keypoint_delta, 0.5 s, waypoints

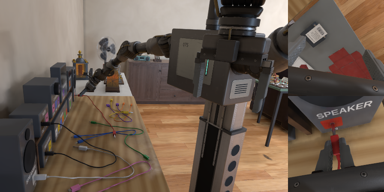R -438 486 1531, -67 74 -11, -16 0 99, 14. L 171 120 412, 0 100 0, 77 0 -64, 110. Base. Camera 534, 2 29 96, 100 -6 0

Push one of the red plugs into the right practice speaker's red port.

R458501493497500514502500487 L500500500 B500500499
